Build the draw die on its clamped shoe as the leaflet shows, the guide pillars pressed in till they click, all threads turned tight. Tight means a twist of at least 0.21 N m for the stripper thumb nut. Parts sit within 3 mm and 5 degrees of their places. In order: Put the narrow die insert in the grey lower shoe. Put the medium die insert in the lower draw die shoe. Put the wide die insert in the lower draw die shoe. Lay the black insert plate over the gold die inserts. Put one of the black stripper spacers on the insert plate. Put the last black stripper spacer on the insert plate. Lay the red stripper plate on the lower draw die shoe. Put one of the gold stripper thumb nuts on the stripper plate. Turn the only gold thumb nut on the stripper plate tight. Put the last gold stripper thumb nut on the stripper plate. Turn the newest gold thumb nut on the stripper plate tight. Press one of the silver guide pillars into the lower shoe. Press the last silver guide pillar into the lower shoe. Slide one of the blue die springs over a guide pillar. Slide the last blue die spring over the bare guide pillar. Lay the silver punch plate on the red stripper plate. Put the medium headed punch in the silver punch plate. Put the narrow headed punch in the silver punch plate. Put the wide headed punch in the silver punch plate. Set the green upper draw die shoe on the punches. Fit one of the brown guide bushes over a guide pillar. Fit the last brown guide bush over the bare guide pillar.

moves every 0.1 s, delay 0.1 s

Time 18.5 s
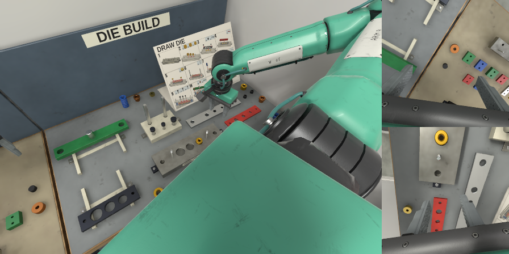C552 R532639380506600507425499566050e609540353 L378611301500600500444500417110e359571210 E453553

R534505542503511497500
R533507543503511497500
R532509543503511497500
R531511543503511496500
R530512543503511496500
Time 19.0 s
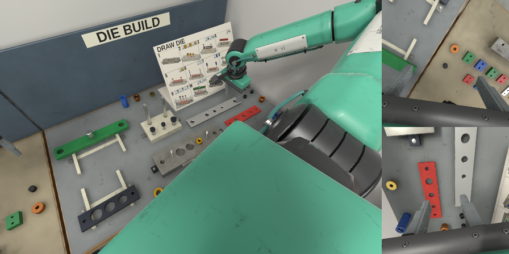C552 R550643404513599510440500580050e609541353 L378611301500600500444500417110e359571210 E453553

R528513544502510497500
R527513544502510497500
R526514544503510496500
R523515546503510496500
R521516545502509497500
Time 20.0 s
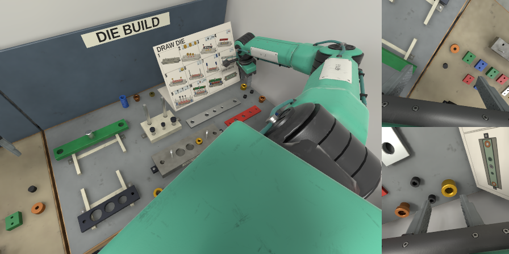C552 R573659446526596508468501595050e596580360 L378611300500600500444500417110e359571209 E453553

hold
R500499499
R500499499
hold
R501503498
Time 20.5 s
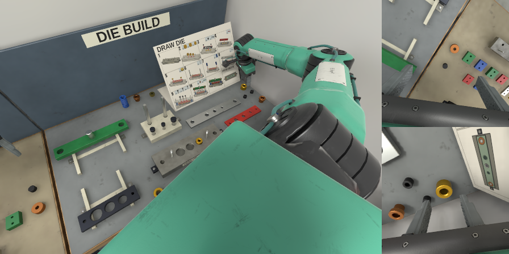C552 R573660447526596508469500595050e596581361 L378611300500600500444500417110e359571210 E453553

R502507497
R501511497
R500512498
R500511499
R500507498
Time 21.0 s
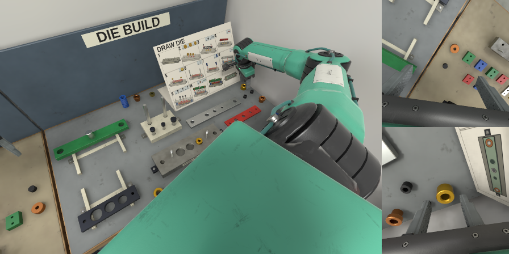C552 R574665447526596509469500595050e594584361 L378611300500600500444500417110e359571210 E453553

R500503498
hold
hold
R501498499501500500460
R501498499501500500460
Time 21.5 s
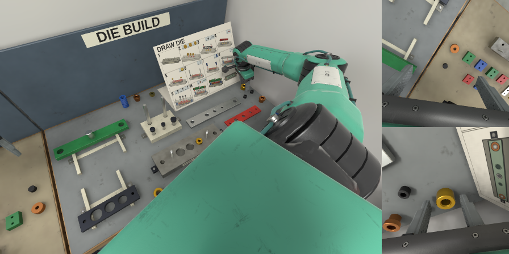C552 R574667447526596509469500595050e594584361 L378611300500600500444500417110e359571209 E453553

R500498498500500500460
R500498498500500500469
hold
R499493498
R497488496
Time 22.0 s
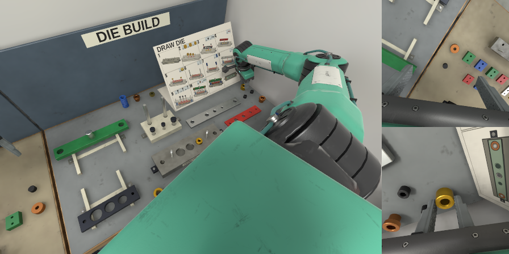C552 R574667447526596509469500595031e595584361 L378611300500600500444500417110e359571209 E453553

R489486489
R480487480
R471487472
R465487466
R463487462
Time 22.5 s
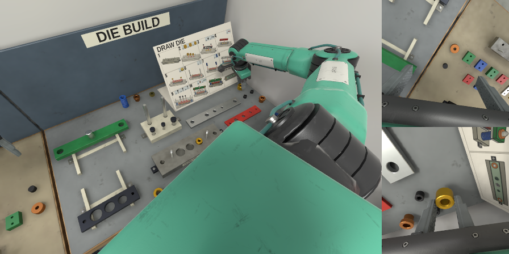C552 R564661438527596510469499595031e599577359 L378611300500600500444500417110e359571209 E453553

R463488460
R464489460
R465489459
R465489458
R465490457
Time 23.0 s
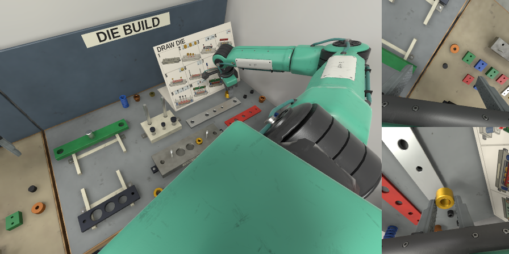C552 R545656418526596510469499595031e601574359 L378611300500600500444500417110e359571210 E453553

R466491457
R467491456
R468492455
R469493455
R470493455
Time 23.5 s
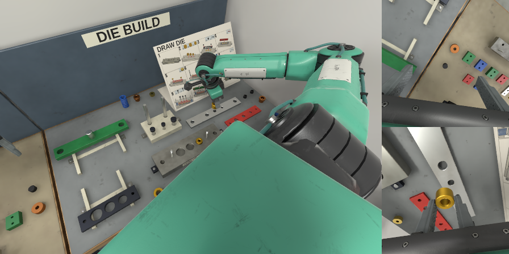C552 R527652395526596510469499595031e598580360 L378611300500600500444500417110e359571210 E453553

R470494454
R471495453
R473497452
R474499452
R475502453e473527503
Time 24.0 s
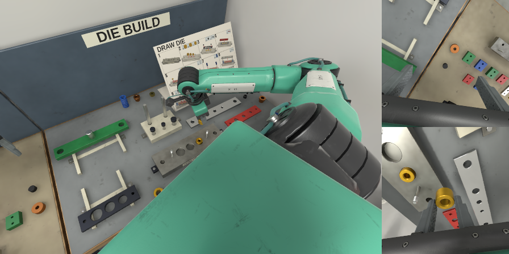C552 R512650371526596509469499595031e589593361 L378611300500600500444500417110e359571210 E453553

R478507455e473518506
R482512461e475513506
R489514474e483512502
R495513486e491510499
R499508494
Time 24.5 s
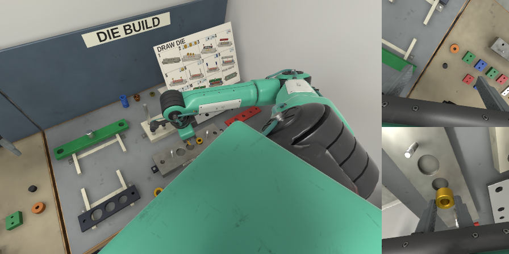C552 R502656352526596509469499595031e579600362 L378611301500600500444500417110e359571210 E453553

hold
hold
hold
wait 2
R501498498
hold
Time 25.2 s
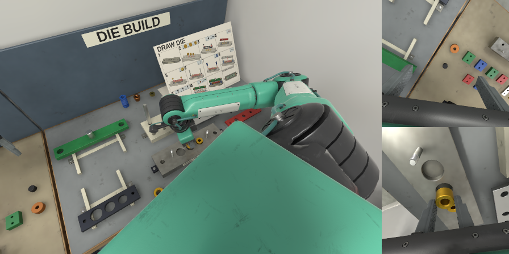C552 R502657351526596509469499595031e579601362 L378611301500600500444500417110e359571210 E453553

R500498499
hold
hold
hold
R500501499
R500503500
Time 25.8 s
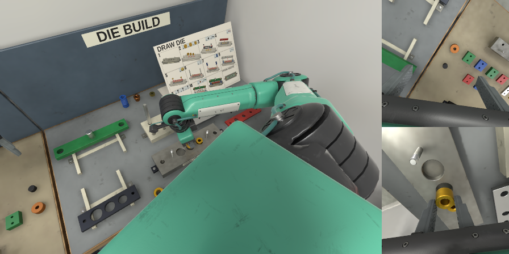C552 R502657351526596509469499595031e579601362 L378611301500600500444500417110e359571210 E453553

R500504500
R500504499
R500504499
R500504499
R501504499
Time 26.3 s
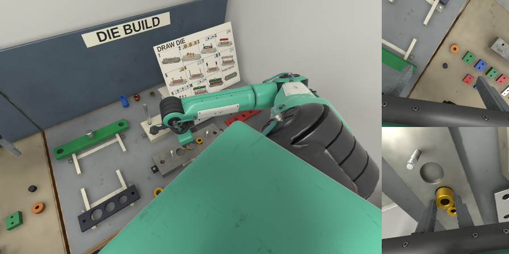C552 R502660352526596509469500595031e579602362 L378611301500600500444500417110e359571210 E453553

R501503499
R500503499
R500504499
R500504499
R500504499
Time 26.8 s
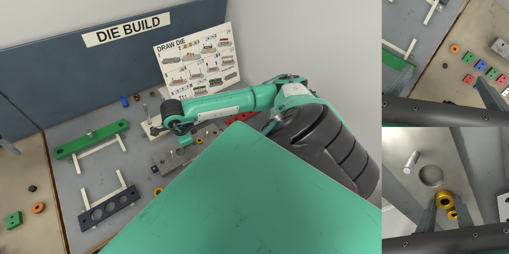C552 R502663352526596509469500595031e579603361 L378611301500600500444500417110e359571210 E453553

hold
R500500499
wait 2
R500499499500500500510
R500498499
R500491499
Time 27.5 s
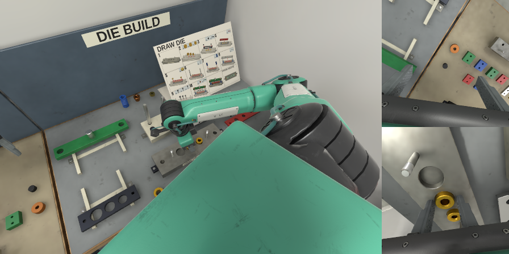C552 R502663352526596509469500595041e579603361 L378611301500600500444500417110e359571210 E453553

R500484498
R500482494500501500500
R500484488500503501513
R498488477499506503500
R494493466499508504500e492502502
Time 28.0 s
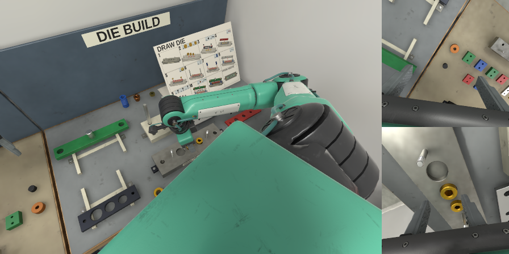C552 R502656347525597507474500596054e579602362 L378611301500600500444500417110e359571210 E453553

R488496456499511506500e485510500
R482497451499514507500e480516499
R477500449498516508500e473521497
R472501451499516508500e467521498
R467502454500516508500e461524496
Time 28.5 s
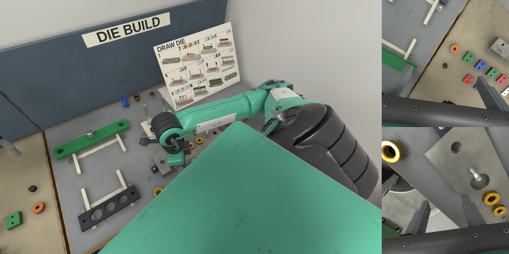C552 R491655322513599501499500600054e567610361 L378611301500600500444500417110e359571210 E453553

R464503459500515508500e458522496
R466506467500512507500e460517496
R470507475501510506500e467516494
R479508483501507504500
R488508491500504502500
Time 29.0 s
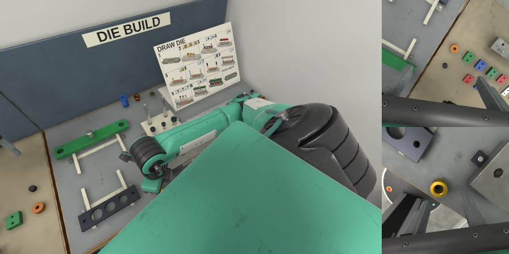C552 R475659306502600500520499598054e549620358 L378611301500600500444500417110e359571210 E453553

hold
R500501499
R501500499500500501500
hold
hold
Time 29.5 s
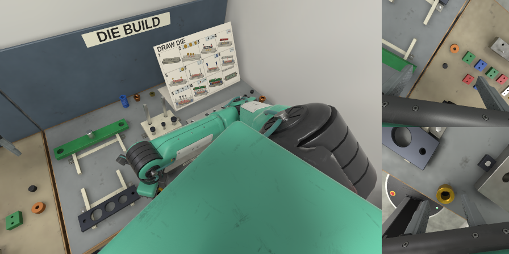C552 R473660306500600500521500598054e548621357 L378611301500600500444500417110e359571210 E453553

R501504499
R501510498
R501514498
R501515498
R501513499
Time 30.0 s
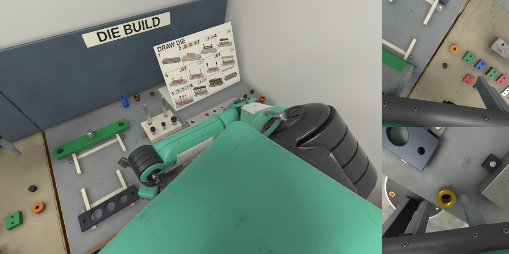C552 R474666305500600500521500598054e550622356 L378611301500600500444500417110e359571210 E453553

R500509499
R500505499
hold
hold
R501499499500500500460
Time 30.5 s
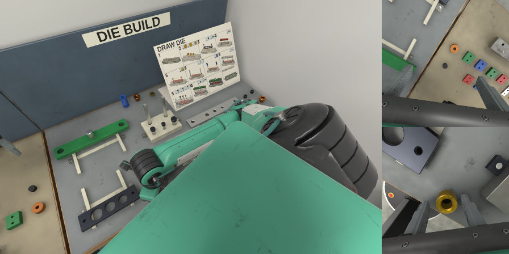C552 R473669305500600500521500598054e550623355 L378611301500600500444500417110e359571210 E453553

R501499499500500500460
R501499499500500500460
R501499499501500500490
R501498499501500500490
R500492500500500500490
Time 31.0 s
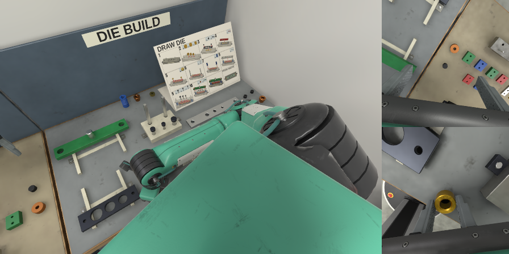C552 R474668305501600501521499598035e550623355 L378611301500600500444500417110e359571210 E453553

R501485500
R506483503500499501500
R512484508500498501500
R521485517500496500500
R528487526500494500500
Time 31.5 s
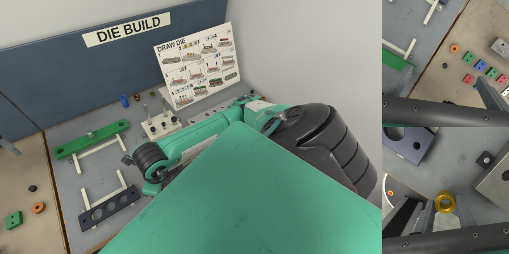C552 R478661309500600500518500598035e555618359 L378611301500600500444500417110e359571210 E453553

R530488535500492500500
R528489541500492500500
R522491546500492500500
R516493548500491499500
R509496546501492499500
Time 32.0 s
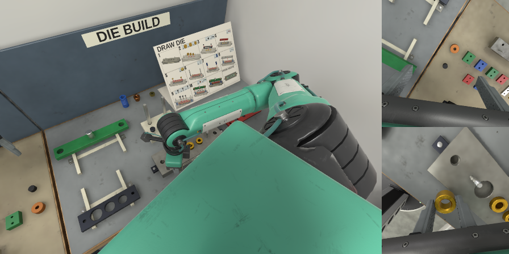C552 R491656331500600500503500600035e577597365 L378611301500600500444500417110e359571210 E453553

R503499541501494500500
R500503528500496500500
R499506516500497500500
R500504506
hold
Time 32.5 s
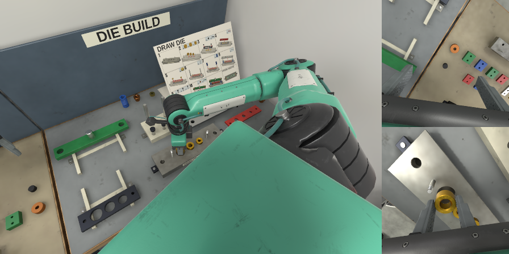C552 R492658345500600500495500600035e581591366 L378611300500600500444500417110e359571210 E453553

hold
hold
R500499499
R499501499
R499503498501500501500
R500504498
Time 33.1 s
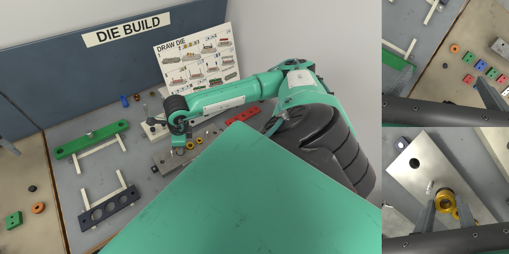C552 R491659345500600501495499600035e581592366 L378611300500600500444500417110e359571210 E453553

R500504498
R500504499
R500504499
R500503499
R500503499
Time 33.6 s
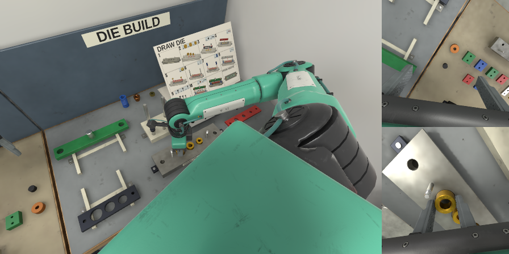C552 R491661345500600501495499600035e581593365 L378611301500600500444500417110e359571210 E453553

R500504499
R500505498
R500504499
R499503499
hold
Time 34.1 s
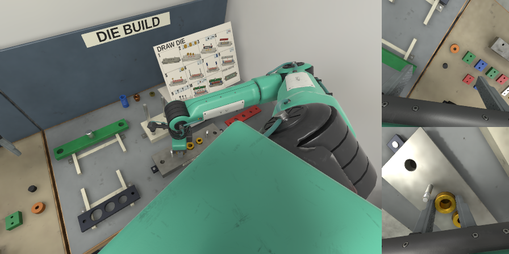C552 R491664345500600501495499600035e581594365 L378611301500600500444500417110e359571210 E453553

R500500498
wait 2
R500500499500500500510
R500498499
R500491499
R500483498
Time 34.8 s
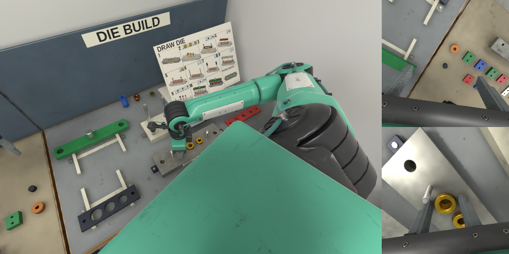C552 R491663345500600501495499600045e581594365 L378611301500600500444500417110e359571210 E453553

R498474497500499501500
R495469494500497500527
R485470485500494500500
R474474476500493500500
R466483469500492500500e452521507
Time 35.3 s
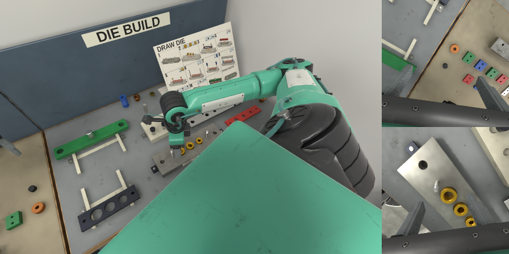C552 R486650341499600501489499599072e573595368 L378611301500600500444500417110e359571210 E453553

R463491466500490500500
R461497464500490500500
R461501463499490500500
R461505463499490500500
R462507464500489500500
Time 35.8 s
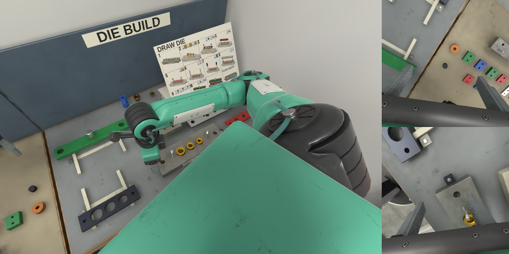C552 R466647323499600500472500596072e544608367 L378611300500600500444500417110e359571210 E453553

R462508464500489500500
R462510464500490500500
R462511465500491500500e446501489
R463512466500491500500e449496490
R467513470500492501500
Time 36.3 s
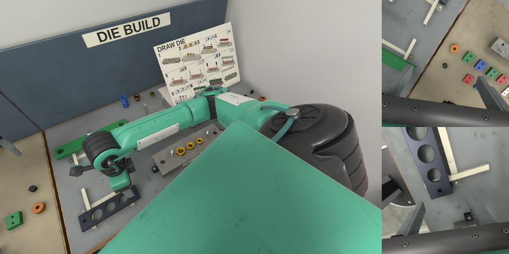C552 R446653304500600500455500589072e515612360 L378611300500600500444500417110e359571210 E453553

R472514473500493501500
R481512481499495501500
R490510489
R497506496500499500500
hold
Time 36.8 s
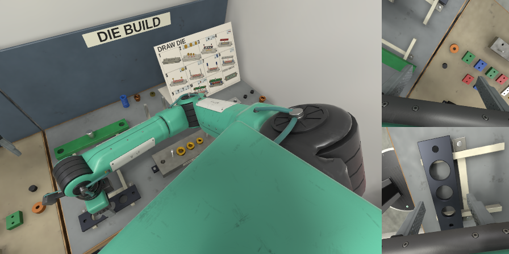C552 R435660294500600499447501585072e505615353 L378611300500600500444500417110e360571210 E453553

hold
hold
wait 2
R502499501
hold
hold
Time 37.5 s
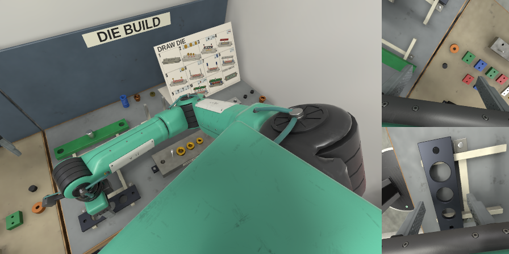C552 R435660294500600500446500584072e505614354 L378611300500600500444500417110e360571210 E453553

hold
R502504499
R502510498500500501500
R502514498
R501515499
R501512500
